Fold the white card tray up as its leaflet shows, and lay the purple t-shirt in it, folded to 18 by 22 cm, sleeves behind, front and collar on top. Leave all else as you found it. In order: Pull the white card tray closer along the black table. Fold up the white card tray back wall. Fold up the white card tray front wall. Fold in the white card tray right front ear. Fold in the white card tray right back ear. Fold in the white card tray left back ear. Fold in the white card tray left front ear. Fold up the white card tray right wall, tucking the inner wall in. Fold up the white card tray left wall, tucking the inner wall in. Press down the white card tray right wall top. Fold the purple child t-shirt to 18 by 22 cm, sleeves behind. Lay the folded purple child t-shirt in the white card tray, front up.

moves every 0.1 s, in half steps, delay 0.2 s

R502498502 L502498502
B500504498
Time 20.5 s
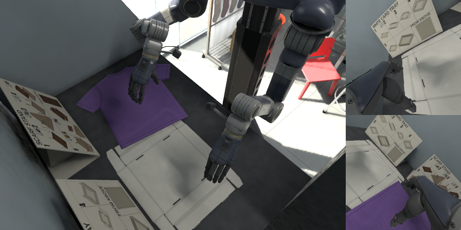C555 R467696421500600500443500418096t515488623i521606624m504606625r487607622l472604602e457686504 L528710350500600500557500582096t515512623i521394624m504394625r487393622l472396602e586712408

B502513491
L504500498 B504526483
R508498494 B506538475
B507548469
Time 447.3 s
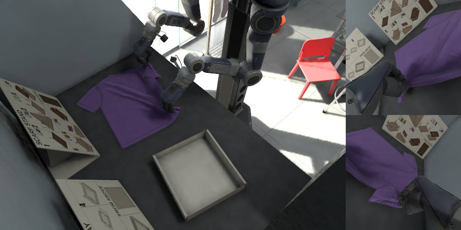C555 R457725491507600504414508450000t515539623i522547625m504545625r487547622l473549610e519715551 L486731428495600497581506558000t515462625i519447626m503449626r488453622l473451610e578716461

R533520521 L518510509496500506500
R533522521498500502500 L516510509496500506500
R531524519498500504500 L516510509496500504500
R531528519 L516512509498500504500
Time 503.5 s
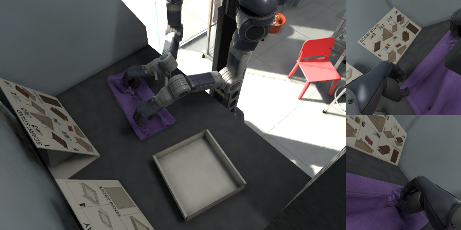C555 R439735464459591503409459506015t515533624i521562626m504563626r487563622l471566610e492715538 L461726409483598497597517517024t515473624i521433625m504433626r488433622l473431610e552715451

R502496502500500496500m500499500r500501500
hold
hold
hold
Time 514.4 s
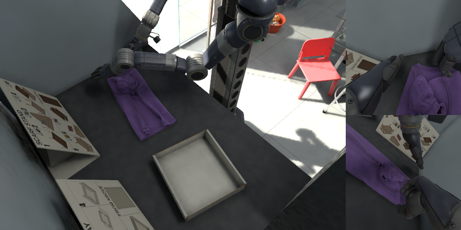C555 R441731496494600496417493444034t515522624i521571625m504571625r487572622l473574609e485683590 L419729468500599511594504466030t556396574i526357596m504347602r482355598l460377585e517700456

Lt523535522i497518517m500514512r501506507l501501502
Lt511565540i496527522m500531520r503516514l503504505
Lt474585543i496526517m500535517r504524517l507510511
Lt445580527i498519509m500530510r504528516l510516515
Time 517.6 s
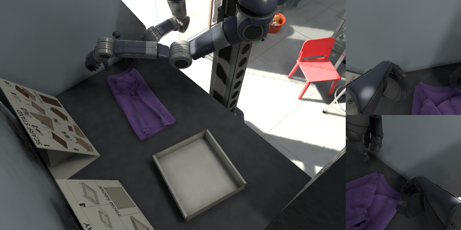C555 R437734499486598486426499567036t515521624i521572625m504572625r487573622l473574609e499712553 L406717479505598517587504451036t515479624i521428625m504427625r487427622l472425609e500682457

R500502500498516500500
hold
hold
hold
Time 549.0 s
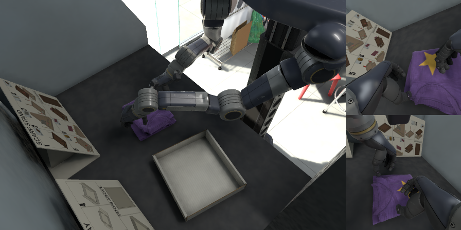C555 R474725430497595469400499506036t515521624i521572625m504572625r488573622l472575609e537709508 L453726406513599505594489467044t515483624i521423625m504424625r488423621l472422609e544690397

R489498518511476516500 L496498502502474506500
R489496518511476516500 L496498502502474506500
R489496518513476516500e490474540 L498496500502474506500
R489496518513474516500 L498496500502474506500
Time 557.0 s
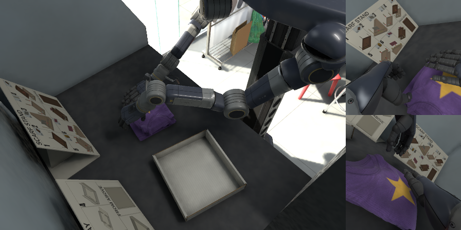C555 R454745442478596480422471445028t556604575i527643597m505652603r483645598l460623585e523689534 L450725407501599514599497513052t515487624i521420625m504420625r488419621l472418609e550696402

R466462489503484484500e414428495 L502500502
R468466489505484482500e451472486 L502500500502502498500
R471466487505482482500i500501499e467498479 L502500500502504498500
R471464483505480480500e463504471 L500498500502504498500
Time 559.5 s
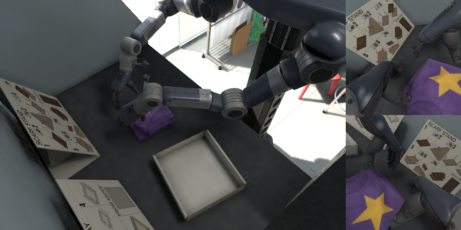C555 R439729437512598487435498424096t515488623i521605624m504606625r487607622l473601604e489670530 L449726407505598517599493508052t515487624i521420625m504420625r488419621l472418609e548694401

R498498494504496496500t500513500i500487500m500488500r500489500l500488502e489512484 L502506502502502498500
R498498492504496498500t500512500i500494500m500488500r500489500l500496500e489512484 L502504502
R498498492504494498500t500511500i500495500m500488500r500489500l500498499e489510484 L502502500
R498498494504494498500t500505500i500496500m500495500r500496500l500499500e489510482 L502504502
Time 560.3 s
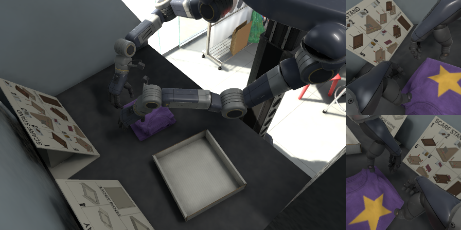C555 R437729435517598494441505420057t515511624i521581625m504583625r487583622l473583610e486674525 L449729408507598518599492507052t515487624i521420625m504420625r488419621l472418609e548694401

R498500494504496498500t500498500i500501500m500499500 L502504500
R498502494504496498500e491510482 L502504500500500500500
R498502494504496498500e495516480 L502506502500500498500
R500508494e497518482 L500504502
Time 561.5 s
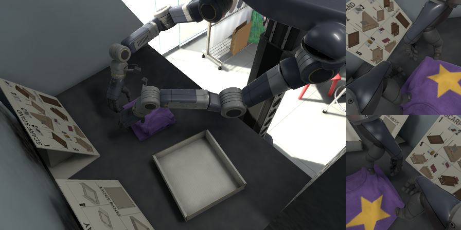C555 R435732432520598499445510417051t515514624i521580625m504580625r487581622l473583610e484681518 L448732408509598518599490507052t515487624i521420625m504420625r488419621l472418609e547693401

R502520500e512524490 L504520500
R502524500e514526487 L502524498500500502500
R504524498498500502500e514524489 L502524498
R504524498e512520492 L504524498500500502500
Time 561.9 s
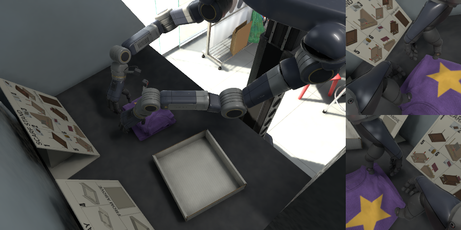C555 R435735432520598499445510417051t515514624i521580625m504580625r487581622l473583610e486683517 L448735408509598518599490507052t515487624i521420625m504420625r488419621l472418609e547693401

R502520500 L504520498
R502512500 L504512498
hold
R502498500
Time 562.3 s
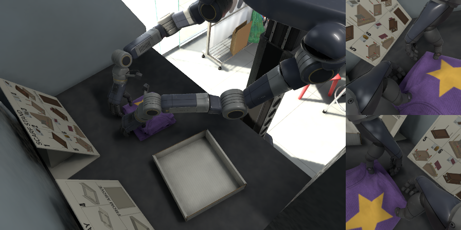C555 R435740432519598498445509417051t515514624i521580625m504580625r487581622l473583610e488687515 L449740408508598518599491507052t515487624i521420625m504420625r488419621l472418609e548694401

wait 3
Rt499499500
R502496500
hold
R502498500
hold
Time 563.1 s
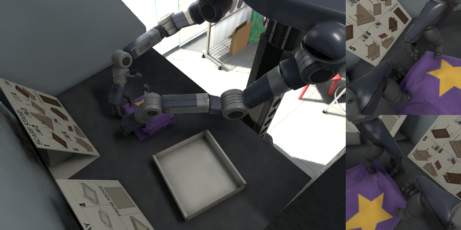C555 R435740432519598498445509417052t515513624i521580625m504580625r487581622l473583610e488688515 L449740408508598518599491507052t515487624i521420625m504420625r488419621l472418609e548695401

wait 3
Rt500501500
R502500500 L502500502
R502502500 L502502502
R504504500 L502502500
R504506500 L504502500
R504506500 L504502500
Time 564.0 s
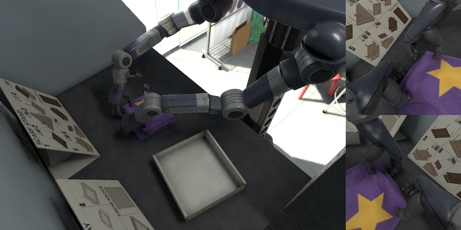C555 R435741432519598498445509417052t515513624i521580625m504580625r487581622l473583610e488688515 L448740408508598518599491507052t515487624i521420625m504420625r488419621l472418609e548694401

R504506500 L504504500
R504506500 Lt500500501
hold
R504506500
hold
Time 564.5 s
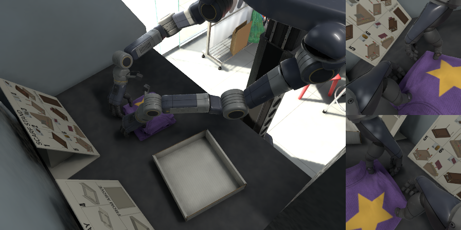C555 R435741432519598497444508417052t515513624i521580625m504580625r487581622l473583610e489688515 L449741408507598518599491507052t515487625i521420625m504420625r488419621l472418609e549695401

Rm500501501
Ri500499500m500500501r500499500l500501500 Li500501500r500501500
Rt500505500i500495500m500496501r500495500l500497500 Lt500496499i500505500m500505500r500505500l500504500
R506506502 L506504502
R506506504t500505500i500495500m500495500r500495500 Lt500495500i500505500m500505500r500505500l500504500
R508506506t500505500i500495500m500495500r500495500l500497500 L508504502t500495500i500505500m500505500r500505500l500504500
Ri500495500r500495500l500497500 L508504500i500505500m500505500l500504500
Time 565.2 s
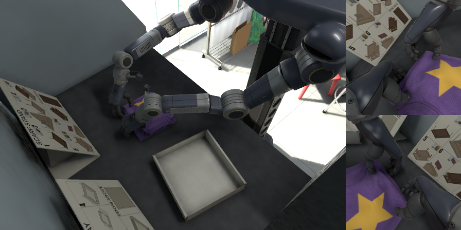C555 R435741431518598497444508417047t515515625i521575625m504579625r487576622l473580610e489688515 L449741408507598518599491507046t515485624i521424625m504423625r488424621l472421609e549695401

R506504504t500505500i500495500m500495500r500494500l500497500 L508504500t500495500i500505500m500505500r500504500l500504500
R506504504t500505500i500495500m500495500r500494500l500497500 Lt500495500i500505500m500505500r500504500l500504500
R506504504t500505500i500495500m500495500r500494500l500497500 L506504502t500495500i500505500m500505500r500504500l500504500
R506504504t500506500i500495500m500495500r500494500l500497500 L508504502t500494500i500505500m500505500r500504500l500505500
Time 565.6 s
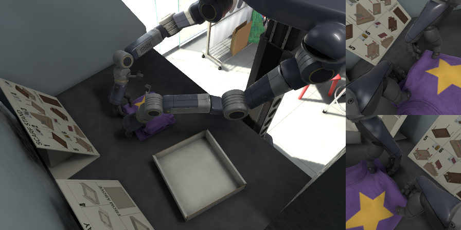C555 R436741432519598498445508417038t515519625i521569625m504575625r487569622l473577610e489688515 L450741408508598518599491507037t515481625i521430625m504429625r488429621l472426609e549695401

R506506504t500506500i500495500m500495500r500494500l500497500 Lt501494500i500505500m500505500r500504500l500505500
Rt500506500i500495500m500495500r500494500l500496500 L506506500t501493500i500505500m500505500r500504500l500505500
R506504502t500507499i500494500m500495500r500494500l500496500 L508506500t501493500i500506500m500505500r500504500l500506500
R506504502t500507499i500494500m500495500r500494500l500495500 Lt501492499i500506500m500505500r500504500l501506500
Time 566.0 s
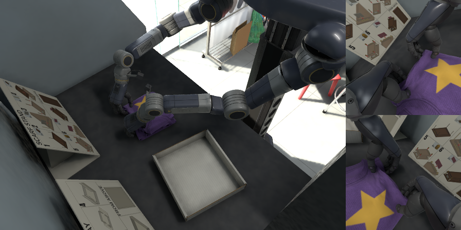C555 R436741433519598498444509417028t515523625i521564626m504569625r487561622l473573610e490688516 L450741408508598518599491507027t514478625i521436626m504435625r488435621l472432610e550696401

R504506502t500507499i500493499m500495500r500494500l500495500 L506508502t501498499i500507499m500505500r500504500l501506500
R504506502t500502500i500493499m500495500r500494499l500494500 L508506502i500507499m500505500r500504500l500506500
R506504504i500493499m500495500r500494499l500494500 L508506500i500507500m500505500r500504500l500506500
Ri500493500m500495500r500494500l500494500 L508506500i500506500m500505500r500504500l500506500
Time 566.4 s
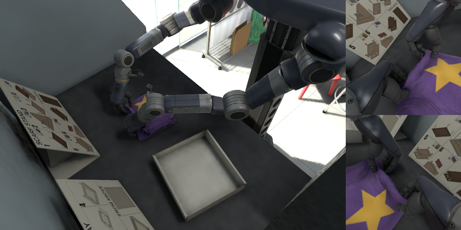C555 R437741434519598498445509417020t515525625i521558626m504562625r487554622l472567610e490688516 L451741408508598518599491507019t514476625i521442626m504441625r488440621l473440610e551696401

R506506504i500493499m500495500l500494500 Li500508499m500505500r500504500l500506500
Ri500491498m500495500l500494500 L508506502i500508498m500506500r500504500l500506500
Ri499495499m500494500l500494500 Lm500506499r500505500
Rm500494500l501494499 Lt500498500i499503499m500504499r500505500
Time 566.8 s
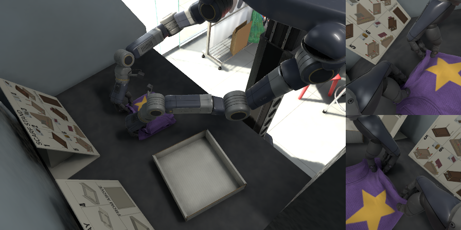C555 R437741434519598498444509417014t515526625i522554627m504556626r487548622l472559610e491688517 L451741408507598518599491507013t515475624i522447626m504447626r488445621l472448610e551697401

Rm500494500l501493499 Lt501482496i498510496m500504497r500506500
Rt500504500i500496499m500496499 Lt503469490i498517492m501507496
Rt501520495i499488496m500495497 Lt505461484i498522489m501510495
R504506504t503533488i498481492m501492495 Lt505464484i498522489
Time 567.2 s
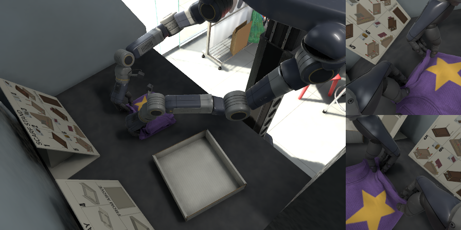C555 R437741434519598498444509417010t515526625i521552626m504551626r487547622l472550609e491689517 L452741408507598518599491507004t515471624i520451625m504451625r488451622l472451610e551697401

Rt505541481i497476488m501489493 Lm500511495
Rm501489494 Lt505464483m500512494
Rt504537482 Lt504463483
Rt504537482m500488494
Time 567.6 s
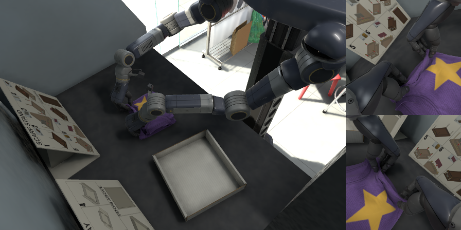C555 R437741434519598498444509417003t515532624i521549625m504551626r487547622l473549609e491689517 L452741409507598518599491507002t515469624i521452625m506452625r488452622l472451610e551697401

R504496502 L506498498t504462482m500512494
R504484502t504538482m500487493 L506486498
R504476504 L506478500500498500500
R504470504m501487493 L508470500
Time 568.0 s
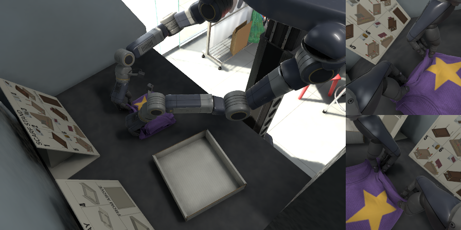C555 R438740434519598498445509417002t515532624i521550625m502550626r487547622l473549609e491688517 L452740409508598518599491507001t515468624i521451625m505452626r488453622l472451610e551697401

R506468504498500502500 L510470500498500502500
R506468506 L510470502498500504500
R508470508496502502500 L510470502500500504500
R508470508496502504500 L510470504500498506500
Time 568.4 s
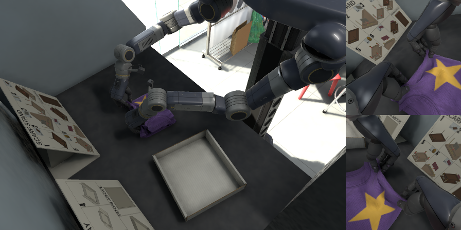C555 R439734434519598497445508417002t516533624i521550625m507550626r487547622l473549609e491687519 L453734409506598518599492508001t515468624i521451625m505452626r488453622l472451610e552698401

R510470508496502504500 L510472504498498506500
R510470508496502504500 L512472504498500506500
R510470508494500504500 L512472504500500506500
R510470508494500504500 L512472506500500506500
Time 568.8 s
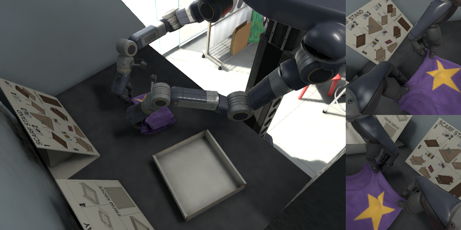C555 R440727436516598493443503418002t516533624i521550625m507551626r487547622l473549609e494686522 L455727410501599517600497509001t515468624i521451625m505452626r488453622l472451610e555700402

R508478508 L510478504
hold
R502496502
hold
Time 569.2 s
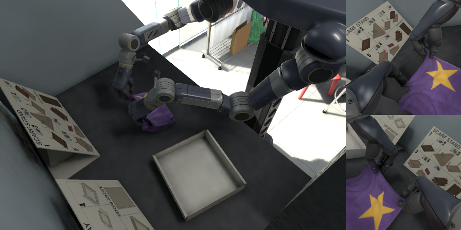C555 R442723437514599490443500418002t516533624i521550626m507551626r487547622l473549609e496686524 L456723411499599517600500509001t515468624i521451625m505452626r488453622l472451610e556701402

hold
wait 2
R502494500 L504494500
R502484500e500488498 L504484500e500486502
R502472502e502474498 L502472498e500470502
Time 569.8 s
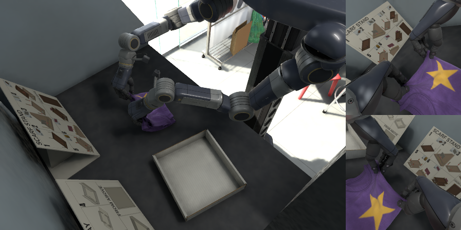C555 R442723437514599490443500418002t516533624i521550626m507551626r487547622l473549609e496686524 L456723411499599517600500509001t515468624i521451625m505452626r488453622l472451610e556701402

R502460502e500462500 L502460498e500460500
R502450500e496456500 L504452500e498458500
R502448500e494454500 L504448500e496456500
R502454500e498456500 L504454498e498458500
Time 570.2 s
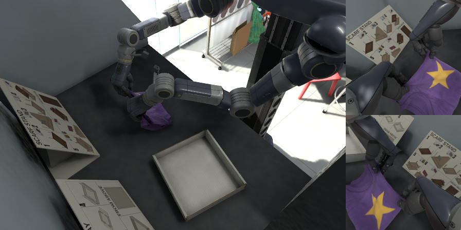C555 R442716437514599490443500418002t516533624i521550626m507551626r487547622l473549609e496681524 L456716411499599517600500509001t515468624i521451625m505452626r488453622l472451610e556695403

R502458500e500458500 L502458498e500458500
R502456502e500458500 L502458500e500458498
R502456502e500458500 L504458500e500458498
R502456500e498458500 L504456498e500458500
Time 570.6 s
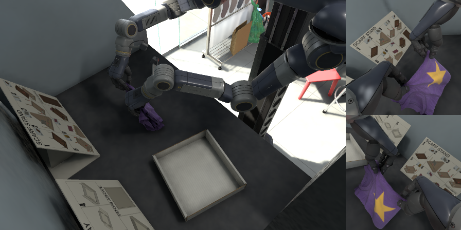C555 R442706437514599490443500418002t516533624i521550626m507551626r487547622l473549609e495671524 L456706411499599517600500509001t515468624i521451625m505452626r488453622l472451610e555686403

R502460500e498460500 L504458498e500460500
R502460500e500460500 L502460500e500460500
R502460502e500460500 L502460500e500460500
R502460502e500460500 L504460500e500460500
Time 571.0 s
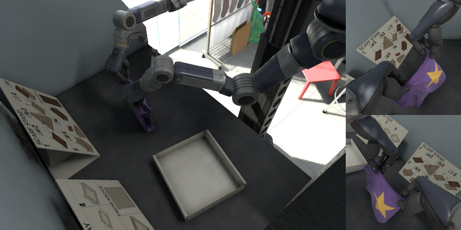C555 R442697437514599490443500418002t516533624i521550626m507551626r487547622l473549609e495662524 L456696411499599517600500509001t515468624i521451625m505452626r488453622l472451610e555677403

R502464500e500462498 L504466500e502462500
R502476500e504470498 L504476498e504466500
R502490500 L504490498
hold
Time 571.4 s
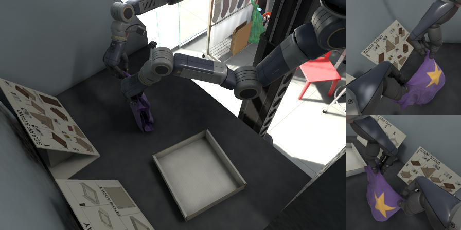C555 R442689437514599490443500418002t516533624i521550626m507551626r487547622l473549609e495653524 L456688411499599517600500509001t515468624i521451625m505452626r488453622l472451610e556668403

hold
hold
hold
hold
